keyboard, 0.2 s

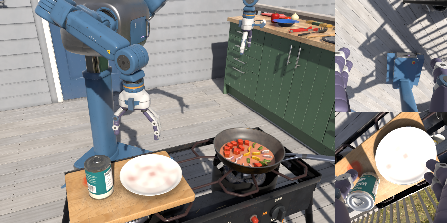R -96 456 732, 1 100 1, 99 0 -16, 112, tips 0 -65 146, 12 64 147, -12 64 147. L 391 366 1397, 0 100 0, -39 0 -92, 126, tips 0 75 145, 12 -74 147, -12 -74 147. Camera 1394, 0 46 89, 100 0 0

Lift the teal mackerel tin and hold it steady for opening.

R> a33 f1 s26 e8
